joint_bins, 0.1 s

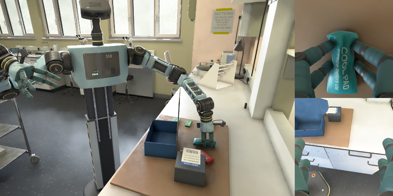R joints -29 57 63 135 -66 78 -114, 370 -290 403, 55 65 -53, 76 -65 0, 112, tips 19 -66 131, 19 66 131, -19 66 131, -19 -66 131. L joints 52 50 -64 65 -118 70 -32, 551 417 29, 12 12 -99, 68 -73 0, 23, tips 18 18 131, 19 -21 132, -19 -24 131, -19 24 131. Torso joints 856. Base. Camera 1138 -241 608, -83 42 -36, 46 89 -1

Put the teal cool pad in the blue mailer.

128 128 128 128 128 128 128 255 128 128 128 128 128 128 128 128 128 128 128 128 128 128 128 129 128 128 128 0 128 126 128 128 131 128 128 130 127 128 126 127 128 128 128 128
